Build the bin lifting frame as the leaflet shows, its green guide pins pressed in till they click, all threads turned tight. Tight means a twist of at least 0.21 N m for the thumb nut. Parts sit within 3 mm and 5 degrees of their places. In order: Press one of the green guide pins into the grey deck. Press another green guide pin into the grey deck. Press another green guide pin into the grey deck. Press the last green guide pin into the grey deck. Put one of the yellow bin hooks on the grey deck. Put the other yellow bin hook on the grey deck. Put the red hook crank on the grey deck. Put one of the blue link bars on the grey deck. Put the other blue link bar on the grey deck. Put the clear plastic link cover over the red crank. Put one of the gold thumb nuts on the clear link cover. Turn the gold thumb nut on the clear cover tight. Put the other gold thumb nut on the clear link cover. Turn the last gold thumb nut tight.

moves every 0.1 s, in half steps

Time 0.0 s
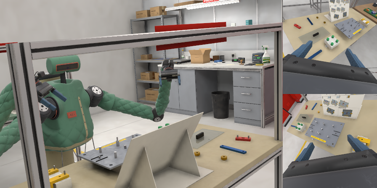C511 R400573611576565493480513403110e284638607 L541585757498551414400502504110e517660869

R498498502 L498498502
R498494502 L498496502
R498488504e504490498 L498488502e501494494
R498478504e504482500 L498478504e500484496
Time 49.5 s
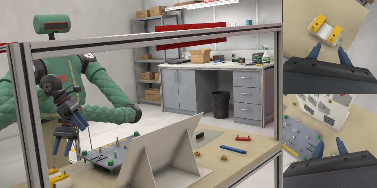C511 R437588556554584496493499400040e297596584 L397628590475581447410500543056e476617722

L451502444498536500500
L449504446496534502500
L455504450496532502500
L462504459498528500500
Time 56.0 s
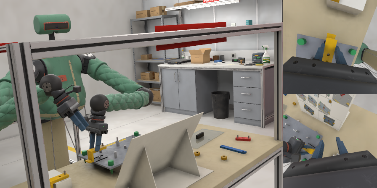C511 R437588556554584496493499400040e297596584 L435629598482597482431500572033e495593723

L500530504
L498526502
L498520502
L498516502
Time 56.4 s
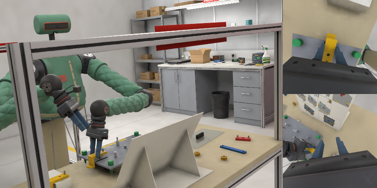C511 R437588556554584496493499400040e297596584 L435634598482597482430500572033e495595723

L500516504e486518497
L500512504
L500510504
L500504502
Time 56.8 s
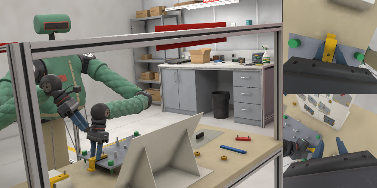C511 R437588556554584496493499400040e297596584 L435638598482597482430500572033e494598724

hold
hold
R500496502500500500516 L498502502498500500517
hold
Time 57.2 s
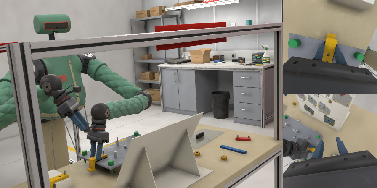C511 R437588556554584496493500400040e297596584 L435638598482597482430500572033e494598724

hold
hold
hold
hold
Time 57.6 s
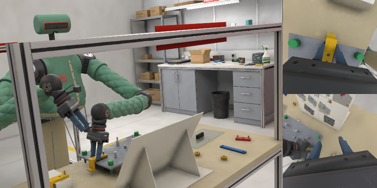C511 R437588556554584496493500400056e297596584 L435638598482597482430500572039e494598724

hold
hold
R496496504500502500500 L500492504
R492496505500508500500 L500474504
